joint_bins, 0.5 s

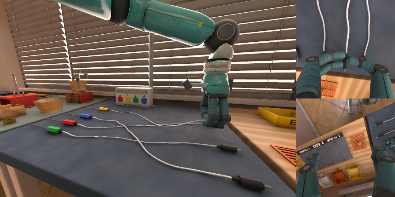R joints 140 81 -87 109 119 -97 -32, 444 -222 260, 0 0 -100, 0 100 0, 126, tips 0 -75 146, 12 74 147, -12 74 147. L joints 126 50 -102 100 -76 68 97, 496 73 34, -1 0 -100, 90 43 -1, 5, tips 0 13 129, 12 -8 130, -12 -11 130. Torso joints 391. Base. Head 37 12. Camera 171 55 170, 79 58 -21, 60 -80 0

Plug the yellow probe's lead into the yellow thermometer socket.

128 128 128 128 128 128 128 255 128 128 128 128 128 128 128 128 128 132 191 120 166 124 130 174 0 128 128 128 128 128 128 128 128 128 128 128 128 128 128 128
